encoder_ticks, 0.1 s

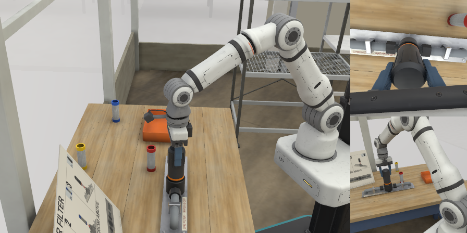R joints -1 30 88 0 61 -165, 638 10 943, 0 0 -100, -24 -97 0, 52. Torso joints 416. Camera 1075 988 1676, -35 -80 -48, -92 39 3
2035,2395,3052,2046,2745,174,52,416

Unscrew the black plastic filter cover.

2035,2398,3048,2048,2753,185,62,416
